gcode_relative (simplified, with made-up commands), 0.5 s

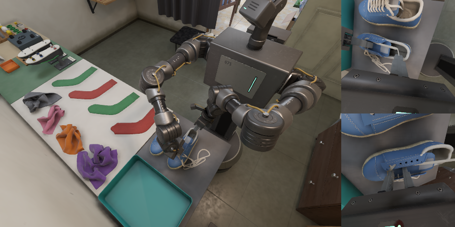R 513 -49 82, -30 11 -95, -95 -8 29, 24. L 373 -47 140, 27 -24 -93, -96 -7 -26, 0. Base. Camera 767 147 920, -41 -39 -83, -65 76 -4

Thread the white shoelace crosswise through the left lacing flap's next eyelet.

T1 G91 G1 X-0.6 Y10.6 Z-0.5
T2 G91 G1 X0.0 Y0.0 Z0.0 A0.0 B0.0 C0.0 S0.2
